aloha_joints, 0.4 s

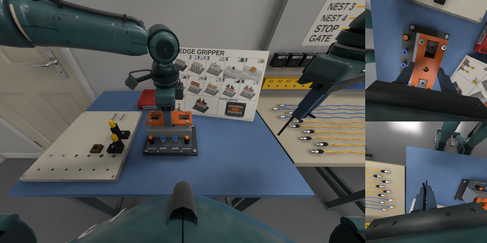R joints 117 67 -81 120 -64 111 -141, 332 -274 1069, 3 1 -100, -36 93 0, 4. L joints 123 20 -110 102 115 -77 -16, 422 44 982, 7 1 -100, 100 0 7, 59. Torso joints 312. Base. Head 0 43. Camera 112 0 1245, 73 0 -68, 0 -100 0
[2.145, 0.358, -1.917, 1.779, 2.004, -1.347, -0.285, 0.53, 2.035, 1.161, -1.411, 2.103, -1.109, 1.941, -2.461, 0.04, 0.312, 0.000, 0.000, 0.000, 0.001, 0.751]

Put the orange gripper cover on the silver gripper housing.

[2.135, 0.356, -1.921, 1.773, 1.995, -1.342, -0.289, 0.44, 2.035, 1.161, -1.411, 2.102, -1.109, 1.941, -2.461, 0.00, 0.312, 0.000, 0.000, 0.000, 0.002, 0.750]
